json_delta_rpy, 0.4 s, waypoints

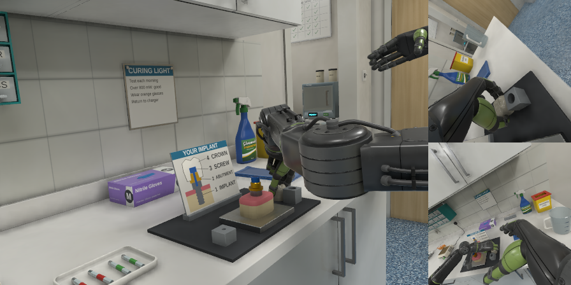R 479 -145 357, 9 89 -45, 99 -11 -2, 96, tips 15 -12 123, 21 106 124, 4 106 125, -13 107 122, -28 104 102. L 654 114 34, 32 10 -94, -31 95 0, 41, tips 15 -18 125, 24 -74 126, 7 -74 125, -10 -40 66, -21 -39 59. Camera 77 753 292, 79 -60 -14, -61 -79 -7

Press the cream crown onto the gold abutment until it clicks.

{"right": {"position": {"x": 0.5, "y": 0.5, "z": -0.1}}, "left": {"position": {"x": 0.0, "y": 0.3, "z": 0.4}, "rotation": {"roll": 0.0, "pitch": -0.1, "yaw": -0.5}, "grip": 0.25, "thumb": {"thumb_x": 1.2, "thumb_y": -18.4, "thumb_z": -3.2}, "index": {"index_x": -1.3, "index_y": 10.6, "index_z": -2.2}, "middle": {"middle_x": -1.0, "middle_y": 9.3, "middle_z": -2.7}, "ring": {"ring_x": 0.0, "ring_y": 0.0, "ring_z": -5.1}, "little": {"little_x": 1.3, "little_y": -1.0, "little_z": -4.8}}}
